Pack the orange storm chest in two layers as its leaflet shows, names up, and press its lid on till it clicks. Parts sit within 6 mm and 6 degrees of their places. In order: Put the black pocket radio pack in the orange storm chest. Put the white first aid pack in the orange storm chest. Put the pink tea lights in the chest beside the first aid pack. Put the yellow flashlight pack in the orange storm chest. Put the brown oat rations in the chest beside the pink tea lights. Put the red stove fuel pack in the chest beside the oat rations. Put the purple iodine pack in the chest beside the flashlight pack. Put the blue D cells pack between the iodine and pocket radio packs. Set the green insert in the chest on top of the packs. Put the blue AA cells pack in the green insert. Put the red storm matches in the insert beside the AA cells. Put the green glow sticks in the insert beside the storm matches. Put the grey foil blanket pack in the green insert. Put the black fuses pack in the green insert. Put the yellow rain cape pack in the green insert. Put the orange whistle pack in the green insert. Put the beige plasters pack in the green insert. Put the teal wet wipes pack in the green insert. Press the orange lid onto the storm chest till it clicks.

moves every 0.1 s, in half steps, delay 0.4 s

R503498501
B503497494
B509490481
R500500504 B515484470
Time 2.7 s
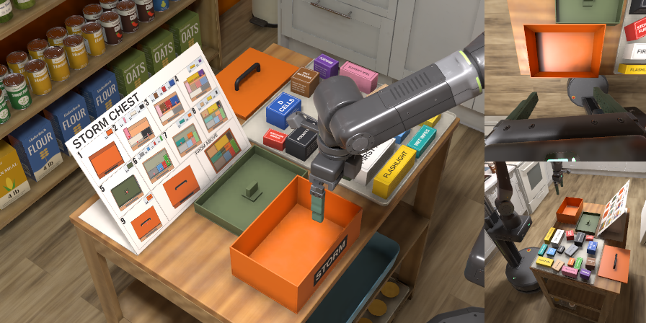C545 R540743466500600499552500586110e620637470

B516484469
B510490480
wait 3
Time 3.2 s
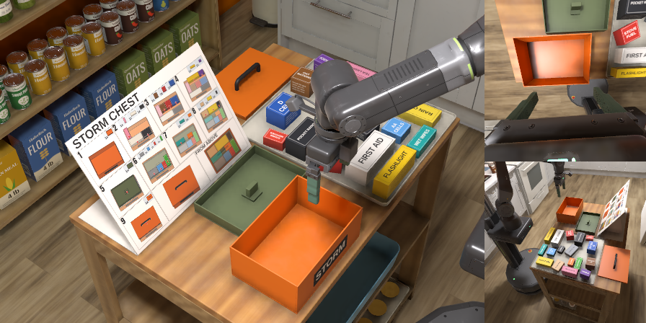C545 R539743480500600499557500582110e620637477

hold
hold
hold
hold
R501498523500486500460
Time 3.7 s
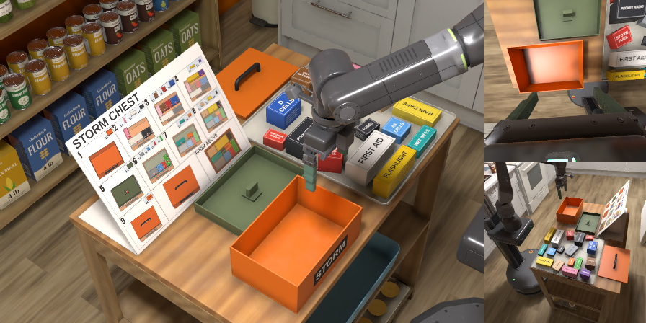C545 R539743484500600499559500581110e619637481

R500498546500474500460
R498500562500466500460
R497500567500462500500
R497500567500462500500
R497498567500462500475
R497498567503462501500
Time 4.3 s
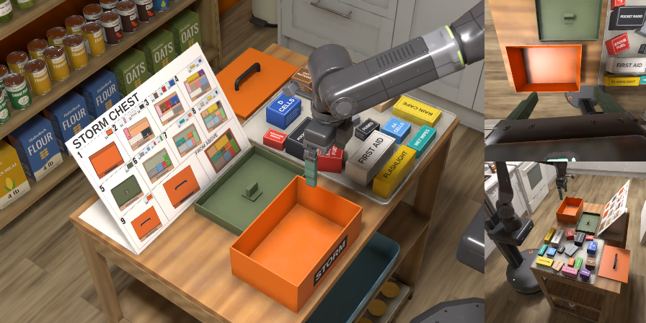C545 R539743489500600499551500586110e618637483

R499498566503460501500
R499500566500460500500
R497500567500462500500
R497498567502462499500
R499498566503462501500
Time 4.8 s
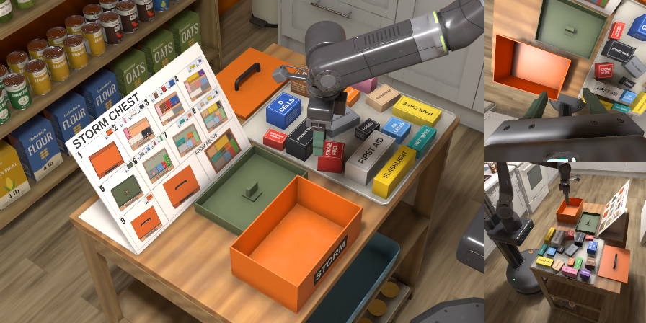C545 R537743507500600499518501598070e615638488

R499500566501462502500
R499500566500460500500
R497502567500460500500
R497508567500462500500
R499516566500462500500
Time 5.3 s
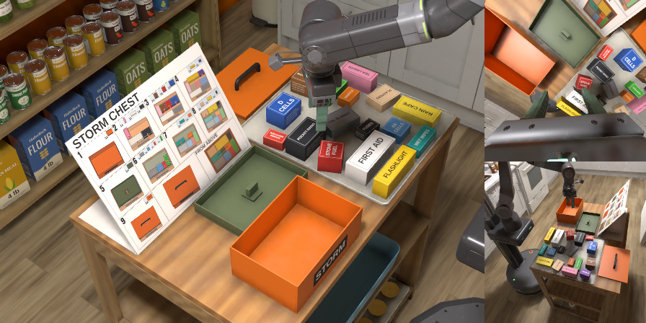C545 R536743525500600500481500598066e612640494

R499526566503462501500
R498542564503462501500
R496558563500462500500
R499578556500466500500
R500594546501472502500
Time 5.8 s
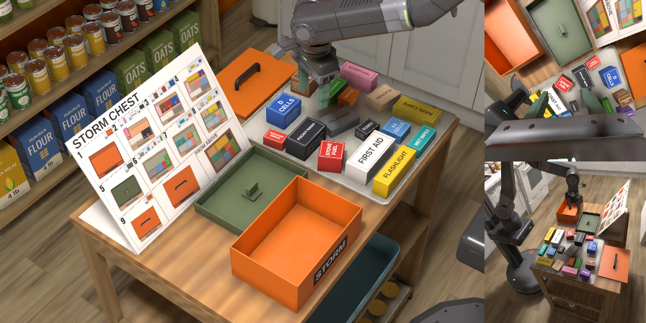C545 R535745543500600499448501585066e606643502

R500604532501480502500
R501604519500488500500
R500584507
R501558502501498502500
R503528501
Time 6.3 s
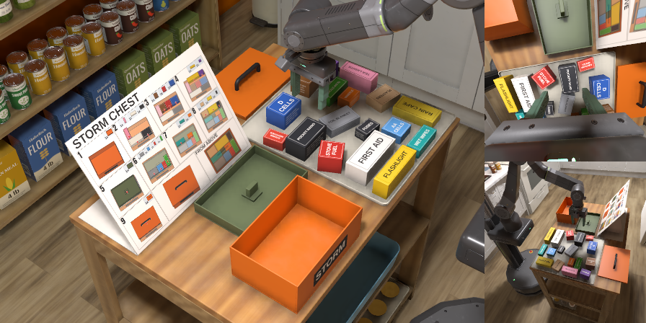C545 R534763559500600500423500564066e595651513

hold
hold
hold
hold
hold
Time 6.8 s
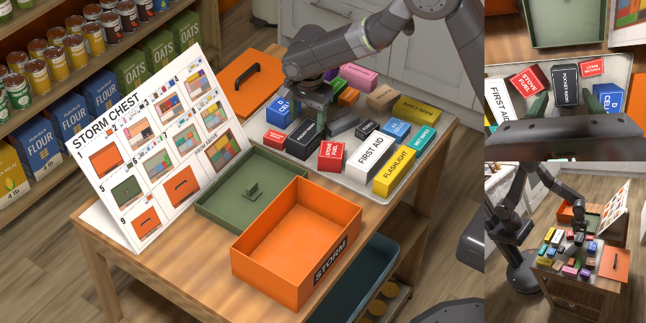C545 R534783561500600500420500559066e586660518

R503496498
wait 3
R498516501
R497532502
R498536501
R502528499
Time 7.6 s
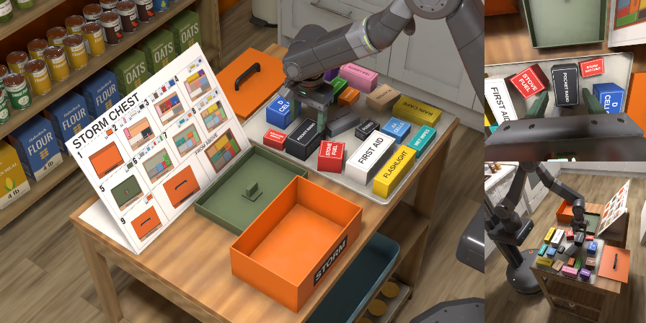C545 R534782561500600500420500559066e586660518

R502516499
hold
hold
R502498499500500500484
hold
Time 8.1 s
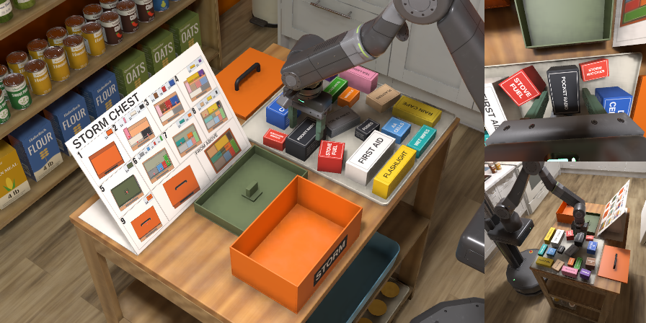C545 R533790562500600500420500560066e583663520

R502500499
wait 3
R502474499
R502446499
R502418499
R503402493
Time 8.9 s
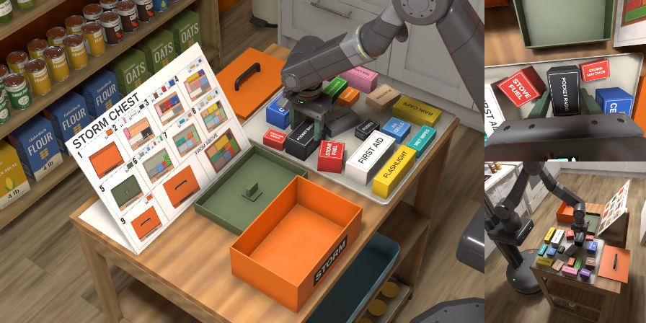C545 R533790562500600500420500560058e582664520

R504402473499500498500
R507414449498500497500
R509438424496500493500
R511458408494500492500
R512476400494500492500
